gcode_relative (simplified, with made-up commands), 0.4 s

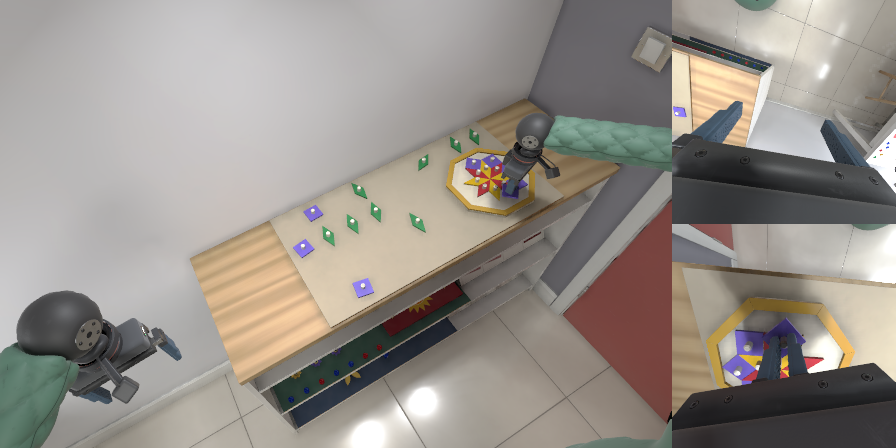R 655 -586 62, 0 0 -100, -23 97 0, 11. L 626 395 324, 0 0 -100, 0 100 0, 110. Base. Camera 264 186 990, 51 -26 -82, -55 -83 -8

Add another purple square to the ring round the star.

T1 G91 G1 X-0.9 Y0.1 Z-15.5 A-0.2 B1.8 C0.0 S0.0
